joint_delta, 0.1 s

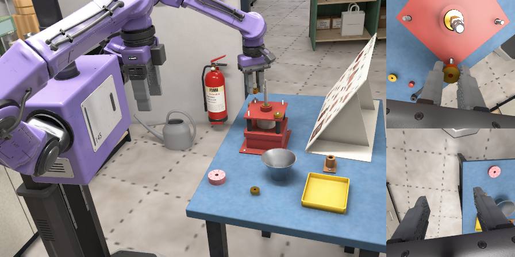R joints 154 45 71 110 95 128 -163, 340 -153 368, 0 0 -100, 0 100 0, 66. L joints 153 -2 -11 95 27 -69 124, 522 308 172, 0 0 -100, -88 -47 0, 24. Torso joints 668. Base. Camera 634 -855 710, -24 83 -50, 97 22 -11

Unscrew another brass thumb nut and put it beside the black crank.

R499498500498500499501500 L492553482463465477412476 B500500500
